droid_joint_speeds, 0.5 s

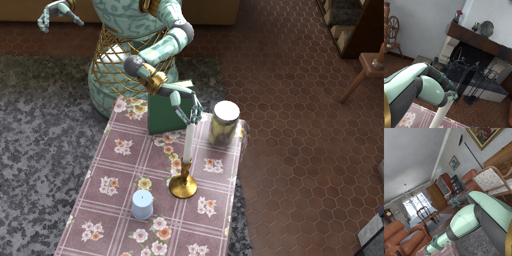R joints 137 15 61 129 10 72 29, 405 75 720, 42 91 -2, 89 -40 23, 81, tips 13 -10 103, 18 89 104, 3 90 105. L joints 117 51 66 62 -147 -101 164, 456 530 677, 57 73 -38, 79 -61 1, 3, tips 14 -32 104, 18 -42 104, 4 -53 105. Torso joints 196. Camera 1057 826 1496, -56 -27 -78, -53 85 9

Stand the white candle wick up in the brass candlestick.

[0.00, 0.00, 0.00, 0.00, 0.00, 0.00, 0.00, 0.00, 0.000, 0.000, 0.000, 0.000, 0.000, 0.000, 0.000, 0.000, 0.000, 0.00, 0.02, -0.01, 0.06, -0.02, -0.02, 0.04, 0.90, -0.002, 0.044, 0.016, 0.003, -0.027, 0.011, 0.000, -0.028, 0.008, 0.000]
